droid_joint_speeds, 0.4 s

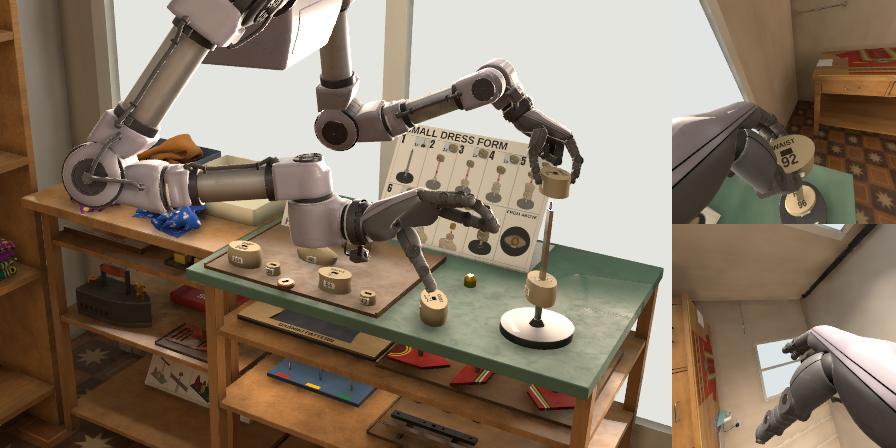R joints -40 14 138 97 17 -132, 381 -298 401, 80 -52 -32, 58 49 65, 96, tips 15 -12 123, 26 105 124, 5 106 125, -16 106 122, -40 102 103. L joints -4 11 120 13 -72 38, 477 277 331, 17 -40 -90, -92 -39 0, 47, tips 15 -16 124, 23 -78 125, 5 -78 125, -12 -43 56, -28 -40 50. Torso joints 711. Base. Camera 526 -1415 896, -26 89 -38, 96 28 2

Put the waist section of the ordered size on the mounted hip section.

[0.00, 0.00, 0.00, 0.00, 0.00, 0.00, 0.00, 0.000, 0.000, 0.000, 0.000, 0.000, 0.000, 0.000, 0.000, 0.000, 0.000, 0.000, 0.000, 0.000, 0.000, 0.000, -0.04, -0.09, -0.06, -0.06, 0.08, -0.06, 0.66, 0.000, 0.000, 0.000, 0.000, 0.000, 0.000, 0.000, 0.000, 0.000, 0.000, 0.000, 0.000, 0.000, 0.000, 0.000, 0.000, 0.000, 0.000, 0.000]
